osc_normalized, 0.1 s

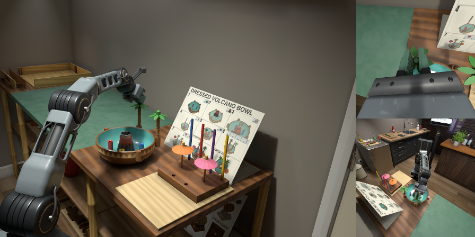R 741 137 223, 75 -4 -66, -5 -100 0, 16. Base. Camera -345 -635 668, 82 43 -37, 49 -87 6

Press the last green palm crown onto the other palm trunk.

[0.004, 0.004, -0.016, 0.000, 0.000, 0.000, 1.00, 0.000, 0.000, 0.000]
